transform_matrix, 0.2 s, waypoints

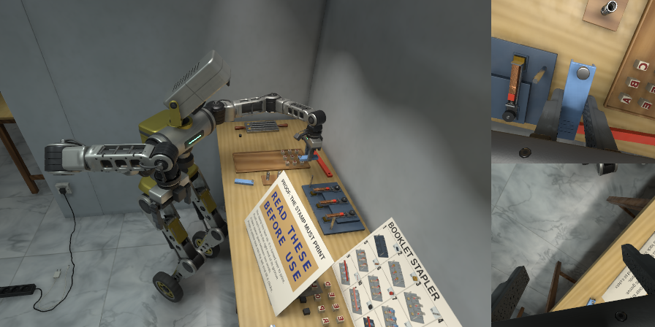R 317 -340 328, 0 0 -100, 0 100 0, 110. L 476 370 160, -1 0 -100, -70 72 1, 24. Base. Camera 804 -753 1009, -40 67 -63, 84 54 4
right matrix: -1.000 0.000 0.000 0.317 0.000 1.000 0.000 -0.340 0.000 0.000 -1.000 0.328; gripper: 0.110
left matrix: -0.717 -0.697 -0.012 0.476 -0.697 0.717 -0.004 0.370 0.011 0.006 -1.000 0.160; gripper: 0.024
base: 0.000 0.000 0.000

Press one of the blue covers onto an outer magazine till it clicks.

right matrix: -1.000 -0.001 0.000 0.317 -0.001 1.000 0.001 -0.340 0.000 0.001 -1.000 0.328
left matrix: -0.681 -0.732 -0.001 0.517 -0.732 0.681 0.001 0.356 0.000 0.002 -1.000 0.154; gripper: 0.018
